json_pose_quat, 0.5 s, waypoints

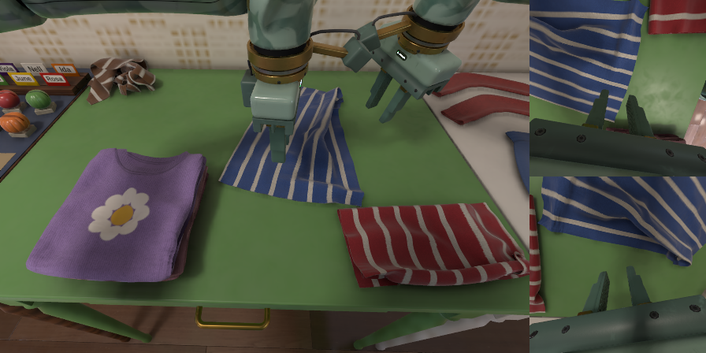R 614 -203 906, 17 4 -98, 88 44 17, 28. L 521 -24 902, 2 -6 -100, -98 19 -3, 28. Base. Head 0 50. Camera 244 0 1159, 64 0 -77, 0 -100 0
{"right": {"position": [0.614, -0.203, 0.906], "rotation": [0.064, 0.526, 0.846, 0.062], "gripper": 0.028}, "left": {"position": [0.521, -0.024, 0.902], "rotation": [0.009, 0.635, -0.772, 0.029], "gripper": 0.028}, "base": [0.000, 0.000, 0.000], "head": [0.001, 0.873]}

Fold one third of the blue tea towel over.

{"right": {"position": [0.513, -0.148, 0.881], "rotation": [-0.012, 0.736, 0.677, 0.007]}, "left": {"position": [0.535, 0.056, 0.892], "rotation": [-0.001, 0.623, -0.782, 0.003]}}
